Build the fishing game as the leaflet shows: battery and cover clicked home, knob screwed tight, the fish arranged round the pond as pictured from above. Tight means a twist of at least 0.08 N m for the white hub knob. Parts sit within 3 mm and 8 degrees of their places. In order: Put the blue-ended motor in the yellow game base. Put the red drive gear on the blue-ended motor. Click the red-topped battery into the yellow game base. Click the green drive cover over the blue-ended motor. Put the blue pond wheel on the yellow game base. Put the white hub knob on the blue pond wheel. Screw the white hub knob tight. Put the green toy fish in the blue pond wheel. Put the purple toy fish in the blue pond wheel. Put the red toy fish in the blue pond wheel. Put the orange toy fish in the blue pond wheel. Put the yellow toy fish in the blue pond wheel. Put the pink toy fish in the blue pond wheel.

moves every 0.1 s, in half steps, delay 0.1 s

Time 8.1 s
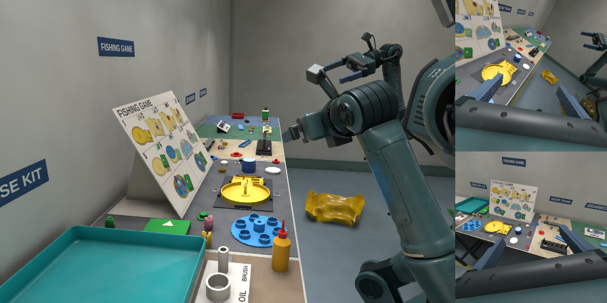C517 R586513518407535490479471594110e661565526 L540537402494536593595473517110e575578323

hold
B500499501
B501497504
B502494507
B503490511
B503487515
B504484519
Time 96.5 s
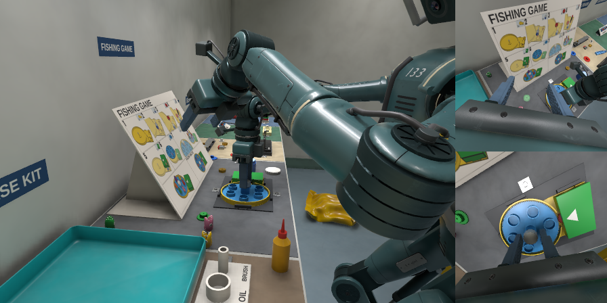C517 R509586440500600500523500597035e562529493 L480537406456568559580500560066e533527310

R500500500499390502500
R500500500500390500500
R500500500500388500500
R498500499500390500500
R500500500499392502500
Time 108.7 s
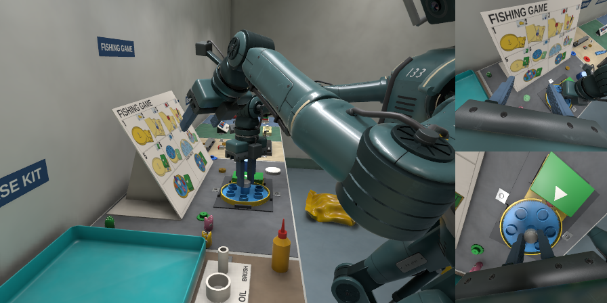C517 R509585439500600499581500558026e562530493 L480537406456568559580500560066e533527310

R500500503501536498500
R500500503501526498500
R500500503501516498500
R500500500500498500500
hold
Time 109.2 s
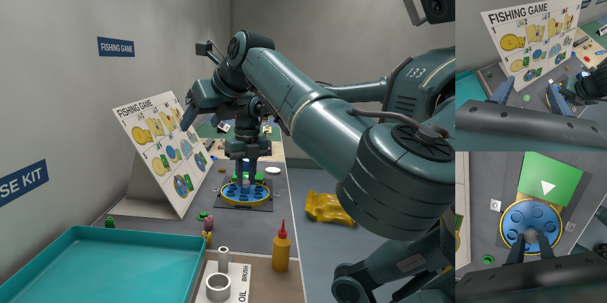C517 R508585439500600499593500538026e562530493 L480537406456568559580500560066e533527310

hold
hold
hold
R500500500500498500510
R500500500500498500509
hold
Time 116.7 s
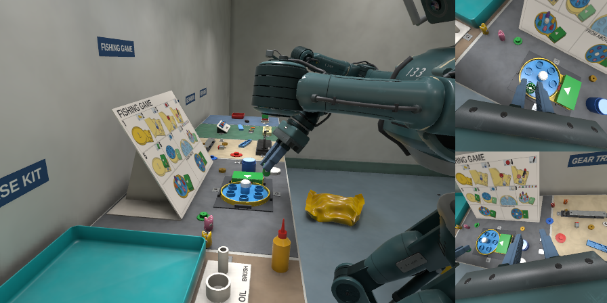C517 R519536508428568486481500598035e626516544 L518573432441580489484501599019e517512373

L492544501
L500522500
hold
hold
hold
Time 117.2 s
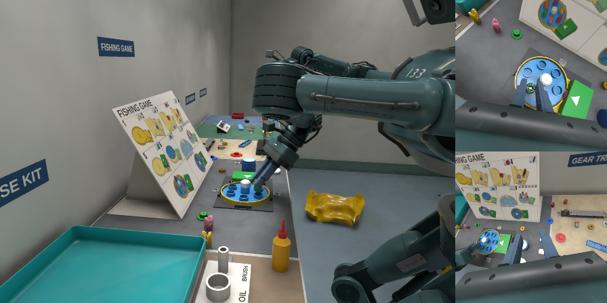C517 R519536508428568486481500598035e626516544 L515582432442580488480500598019e517514375

hold
L501500498
L504504498
L504508498
L504510498
L501510498
L501510498
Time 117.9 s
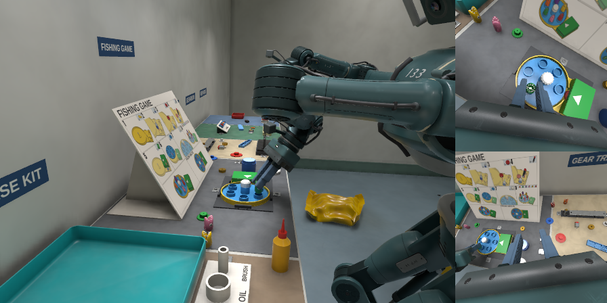C517 R519536508428568486481500598035e626516544 L516584432442580488480500598019e517515375

L500510500
L500510500
L500510500
L500510500
L500508500
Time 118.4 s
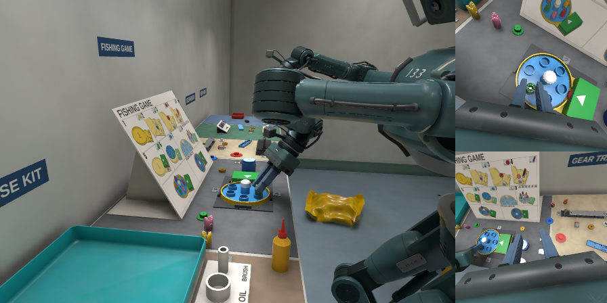C517 R519536508428568486481500598035e626516544 L516586432442580488480500598019e517516375

hold
hold
L500502500500500497510
L500502500500500497507
hold
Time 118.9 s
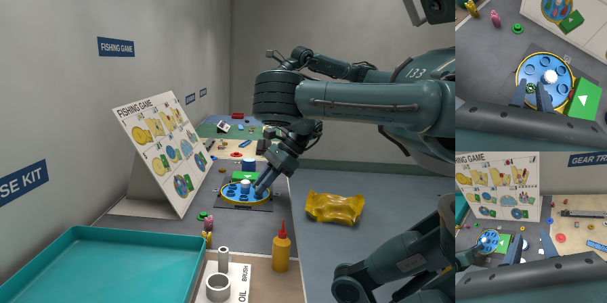C517 R519536508428568486481500598035e626516544 L516587432442581488480501598025e517517375

hold
hold
hold
L500474500
L496448495499502502500
L475436473499510504500
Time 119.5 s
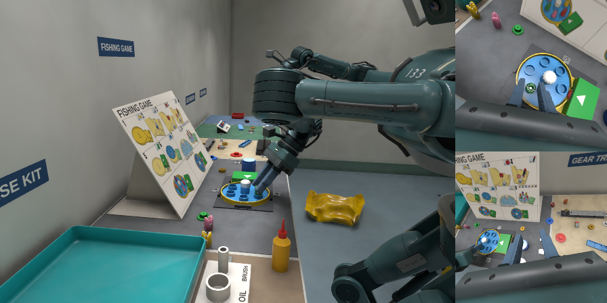C517 R519536508428568486481500598035e626516544 L516584432442581488480501598026e517516375

L453442449500520507500
L434450432500526507500
L427460424498528509500e510460369
L424464419498530509500
L425466420500530510500
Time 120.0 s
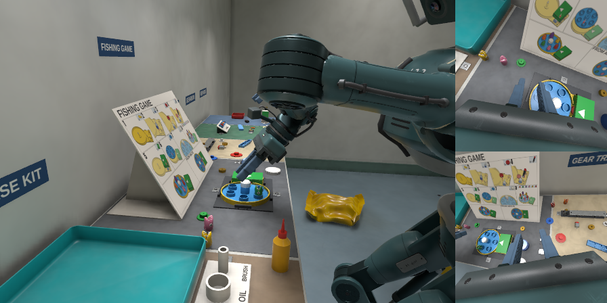C517 R519536508428568486481500598035e626516544 L501571417436577500500500600026e517506351

L428468422500528510500
L435470430501526508500
L452476448501520506500e543500417
L464482462499514504500
L482492481
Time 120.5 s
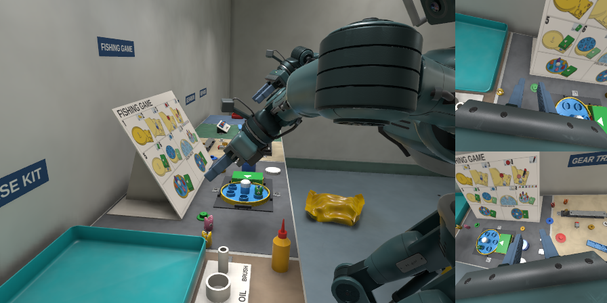C517 R519536508428568486481500598035e626516544 L485563400433573516523500597026e527505320

L493498492499502502500
hold
L500500500500500500500
hold
B500500501
B500497507
B499493517
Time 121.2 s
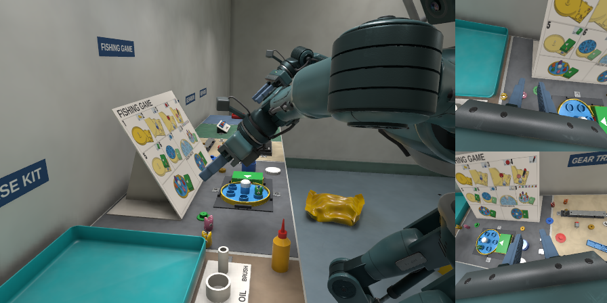C517 R519536508428568486481500598035e626516543 L484563398433572517525501597026e530505317

B498487531
B497481543
B497476554
B497473564
B497470572
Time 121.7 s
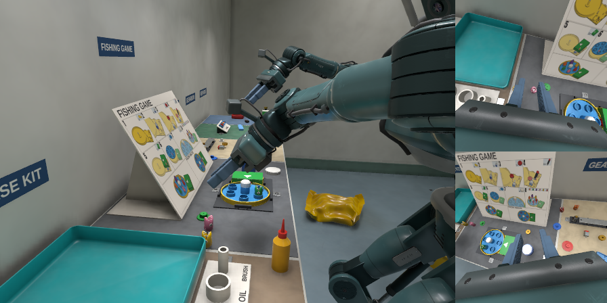C517 R511536501430568478470500595035e613516549 L489563388431572509513500599026e545505313

B497468577
B497466580
B497466580
B497467578
B497469573
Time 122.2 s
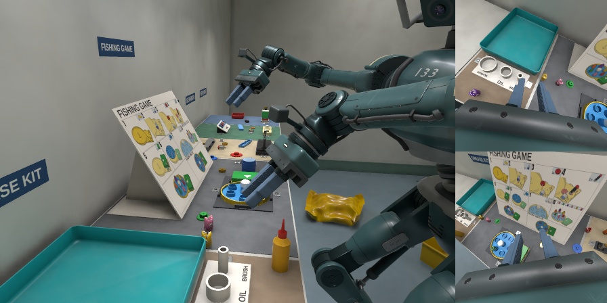C517 R497536482439568460445500583035e581516556 L507563367432572489485500599026e581505310

B497472567
B497475559
B498479549
B498484537
B499490524
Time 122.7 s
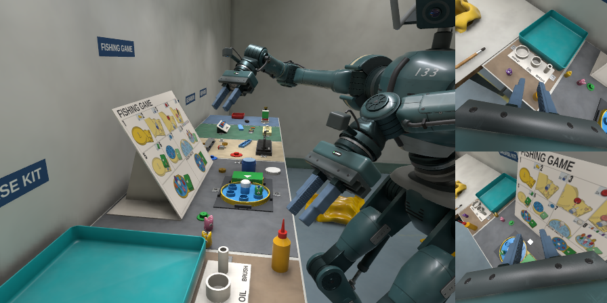C517 R489536463450568447427500568035e554516555 L525563354436572474463500593026e611505315

B499495512
hold
hold
L497514485499508502507 B500500500
L494532468499518502500
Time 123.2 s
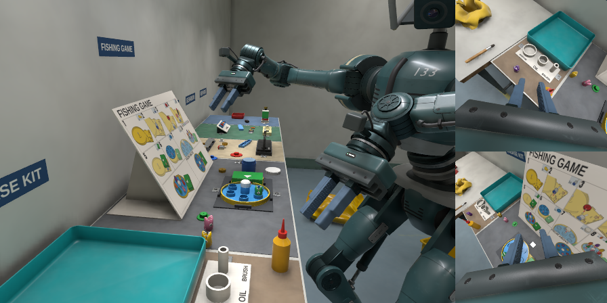C517 R488536459453568444424500565035e549516554 L529563352437572471458501591026e616505317

L493550450500528503500
L489554441499534504500
L492558438498536506500
L491554446499532504500
L494544455499526504500
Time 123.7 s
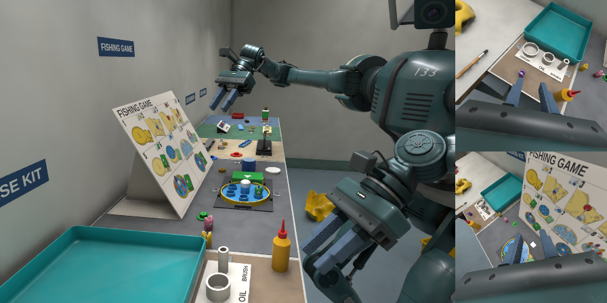C517 R488536459453568444424500565035e549516554 L527574340430570486481500598033e629512313

L494530468500518503500
L498514483500510503500
L499504494
hold
hold
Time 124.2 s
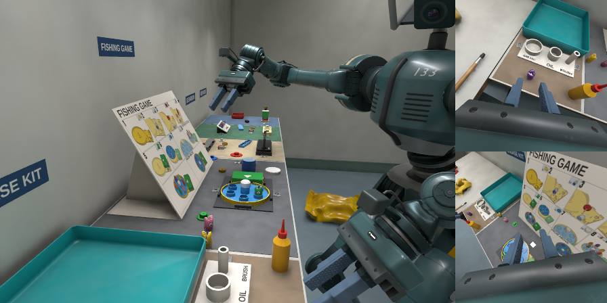C517 R488536459453568444424500565035e549516554 L526581332427568497496500600033e632515313

hold
L482512501
L463526499500500497500
L457532500
L461526498
L467522497
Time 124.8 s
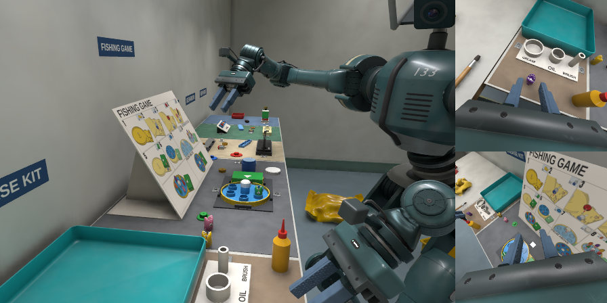C517 R488536459453568444424500565035e549516554 L520585332427569497496500600033e625515314

L471520498
L483512499
hold
L500500500
hold
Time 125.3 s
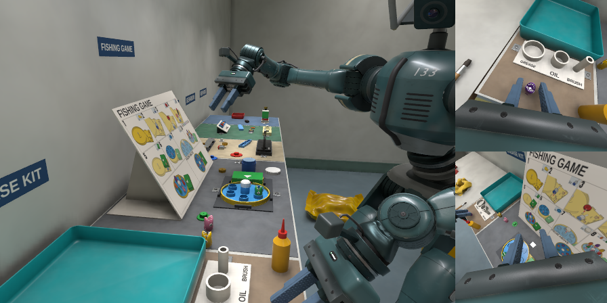C517 R488536459453568444424500565035e549516554 L514589332427569497495500600033e618517315

L500500500500500500477
hold
hold
hold
hold
hold
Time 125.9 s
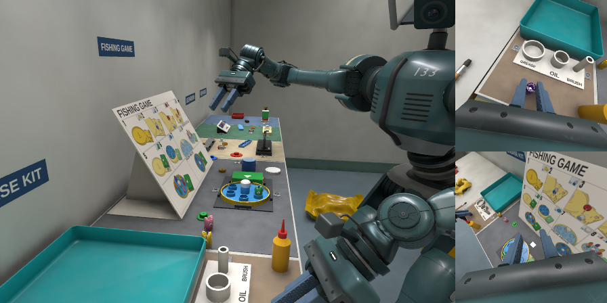C517 R488536459453568444424500565035e549516554 L514589332427569497495500600019e618517315

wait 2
L500470500
L500438503
L497412518500498500500
L494408538500496500500e499460504
L487422570500494500500
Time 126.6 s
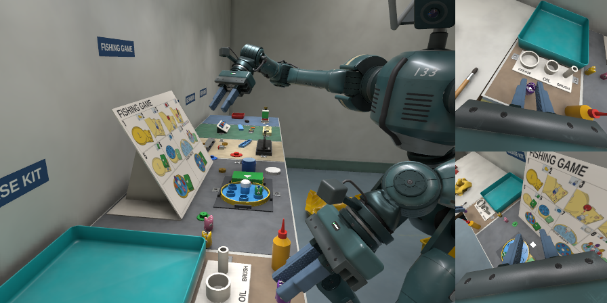C517 R488536459453568444424500565035e549516554 L514576334427569496494500600019e621513315

L482448599500492500500
L478474621500492500500
L477490629500492500500e408490538
L477500629502492501500e404490547
L476500630502490501500e397494559
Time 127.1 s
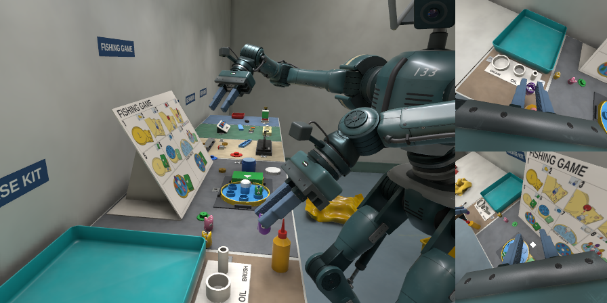C517 R488536459453568444424500565035e549516554 L509566362428569491488500599019e607507320

L478502627500490500500e398498571
L478498631500492500500e401494583
L479500630500492500500e407500592
L478498627502490501500e415506598
L478500627502490501500e423506607
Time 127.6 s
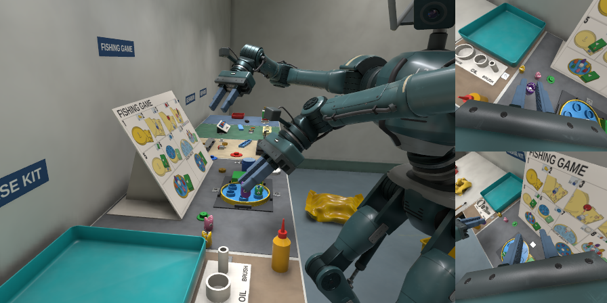C517 R488536459453568444424500565035e549516554 L503566396429569485479500598019e581506340

L478502627500492500500e432512615
L478504627500492500500e443512620
L480512621500492500500
L485536595500494500500
L490560566502496501500
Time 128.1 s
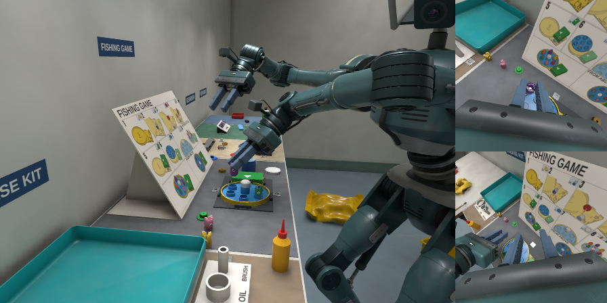C517 R488536459453568444424500565035e549516554 L498568428431569479471501596019e564509370

L494570534
L499558512
L500534500
hold
hold
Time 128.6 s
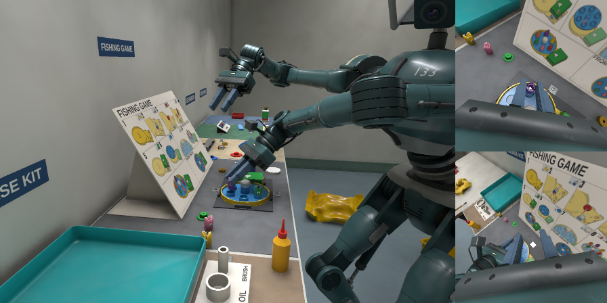C517 R488536459453568444424500565035e549516554 L497582434431569478470500595019e561519380

L500500500
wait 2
L499502502
L500506503
L500510503497500500500
L500510503
L500512503
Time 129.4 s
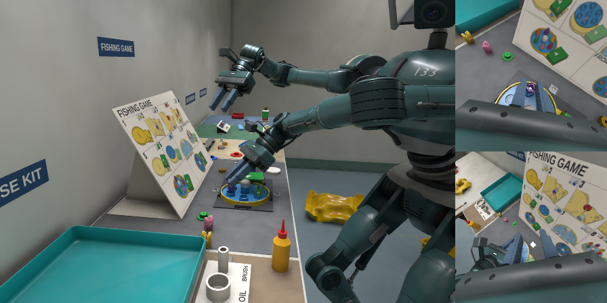C517 R488536459453568444424500565035e549516554 L497583435430568478470501595019e561519381

L500512500
L500512497
L500510497
L501508498
hold
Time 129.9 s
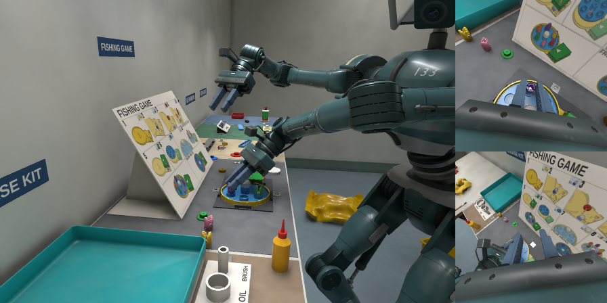C517 R488536459453568444424500565035e549516554 L497586435431568477470501595019e561521382

L500502500
hold
hold
L500500500500500500510
L500500500500500500507
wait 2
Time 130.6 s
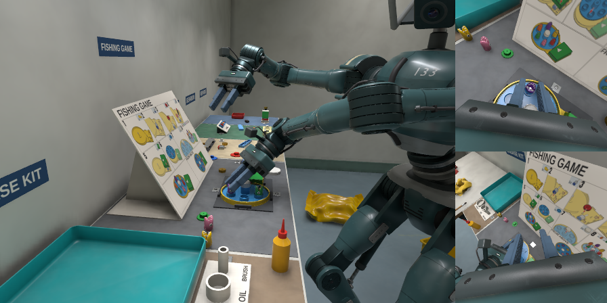C517 R488536459453568444424500565035e549516554 L497586434431568477470501595028e561522382

hold
hold
R492504527501504498497 L500470500
R482508557502508497497 L502438497
R472512589502512497500 L504412485500504500500e506440469
R467516606505512496500 L509408469500506500500
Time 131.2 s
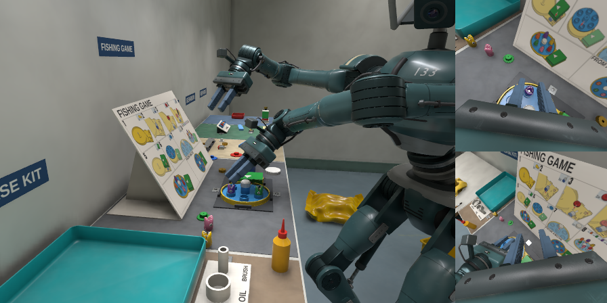C517 R485537467452570447426500567032e551516556 L497578434430568478470501595026e561518381

R464518616505514496500 L518422441500512500500
R462518622505516496500 L526442414500516500500
R462518622504516495500 L530470392500520500500
R462520622505516494500 L533488384500524500500e571484365
R462522622505516494500 L534500380501524498500e585488369
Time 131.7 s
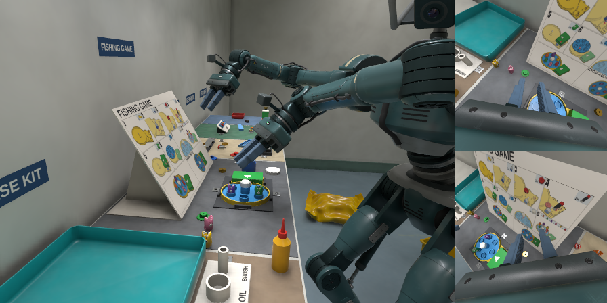C517 R475543501448574457437500578032e564518566 L504563411427568490486500599026e573505350

R463524618504516495500 L536502381501524498500e597496380
R465540614505518494500 L535502378500524500500e609500390
R469562603505520494500 L537502380498524499500e616506405
R476588577505520494500 L537502380498522499500e623504418
R484606553505520494500 L537500380500522500500e623506435
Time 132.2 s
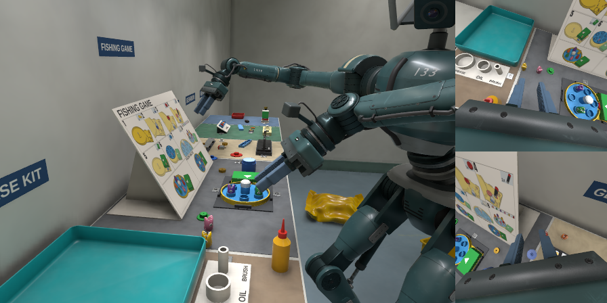C517 R467553526446578467449501586032e567519568 L512563383427568504506500600026e595505327

R492612527505518494500 L534502387500522500500e616504450
R497606510504516495500 L532502396500520500500e601502467
R500590503502512497500 L526502417500516500500
R500562500501508498500 L518500443498512499500
R500532500 L509500469498508499500
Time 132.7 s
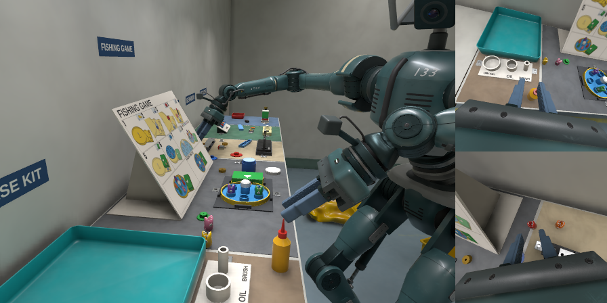C517 R466579531446581477460500592032e566522567 L520563358428568517523499597026e623506315

hold
L500500497
hold
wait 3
R483512492
R468524486501500498500
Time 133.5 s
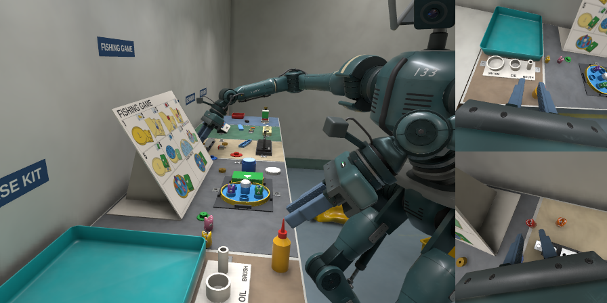C517 R466582531446581477461500592032e565523567 L521563355429568519525499597026e626506315

R461532482
R465528486
R470524487e470504477
R474520488e477504480
R485510493
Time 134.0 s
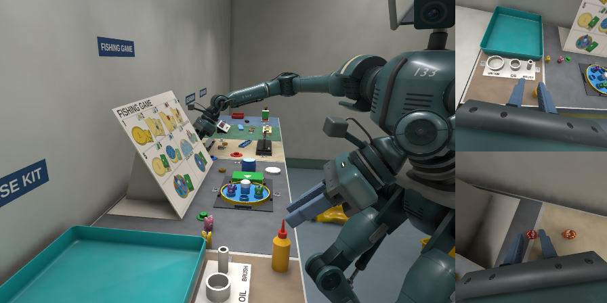C517 R457588528447582478461500592032e557526561 L521563355429568519525499597026e626506315

R496506499
hold
hold
R500500500500500500479
hold
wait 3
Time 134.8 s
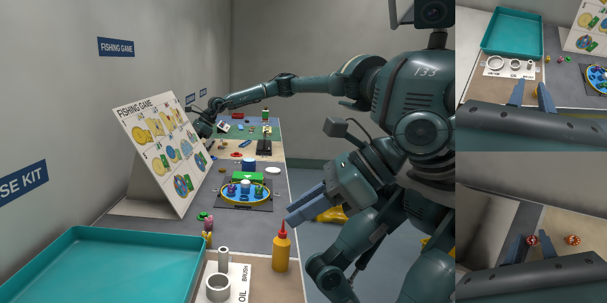C517 R455590527447582478461500592032e555526559 L521563355429568519525499597026e626506315

hold
hold
hold
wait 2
R502472497
R511440496500496500500
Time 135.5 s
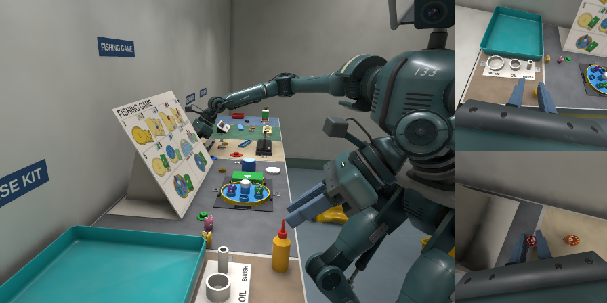C517 R455589527446581478461500592020e555526559 L521563355429568519525499597026e626506315

R543420493499482502500
R578422484499468502500
R599434460496456502500
R599448433496448502500
R589466404496446499500
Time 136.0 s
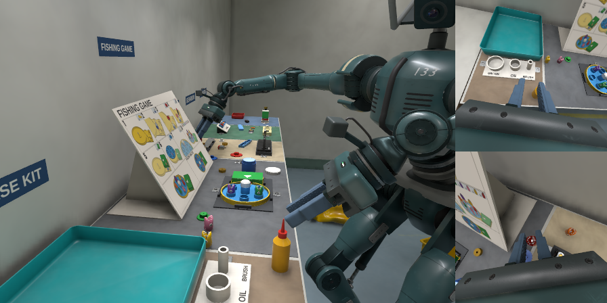C517 R469572523451581467444500583020e566521567 L521563355429568519525499597026e626506315

R576482387496448499500
R565494376496452499500
R560498372497452500500
R557500373497454500500
R560500372496454499500e449506468
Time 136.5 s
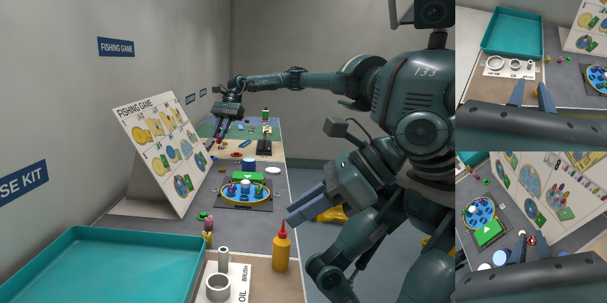C517 R488567495470579447414501550019e566521567 L521563355429568519525499597026e626506315

R560500372497454498500e442504461
R559498374496454499500e438508453
R557502380496454499500e437510447
R558510385497456498500
R544534410498466499500
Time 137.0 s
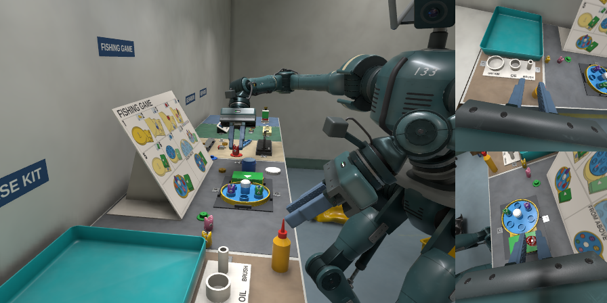C517 R504568462496578437401503511019e551523556 L521563355429568519525499597026e626506315

R530560437498478499500
R513566470498490499500
R506558489500496500500
R500536500
hold
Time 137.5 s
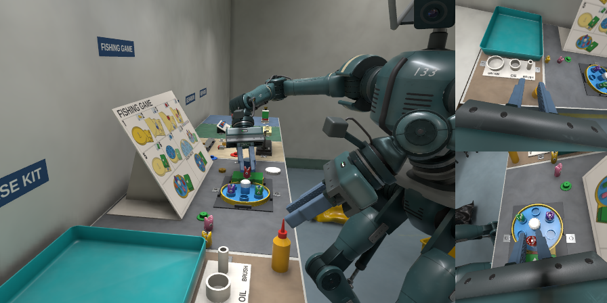C517 R511580447508577437400504492019e543529547 L521563355429568519525499597026e626506315

hold
hold
hold
R499500502
R498504503
R496508505
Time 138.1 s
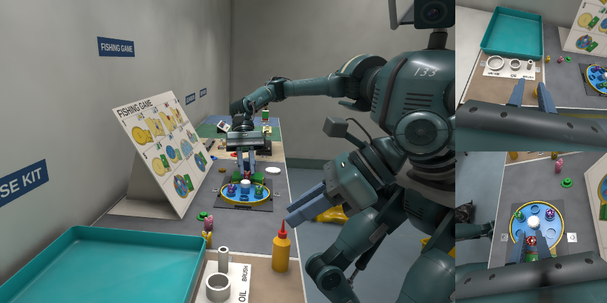C517 R511582448508577437400504492019e543530547 L521563355429568519525499597026e626506315

R498510503
R497510500
R498512499
R500512500
R500512500
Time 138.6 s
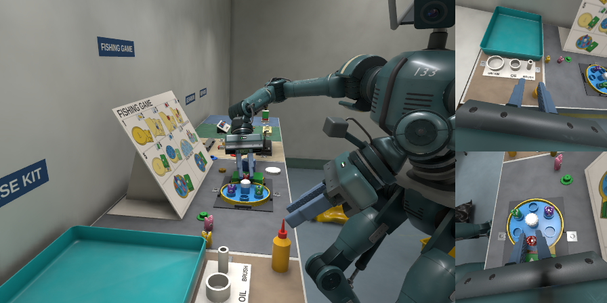C517 R510585448508577437400504492019e543531547 L521563355429568519525499597026e626506315

R500508500
R500504500
hold
hold
R500500500500500500510
R500500500500500500506
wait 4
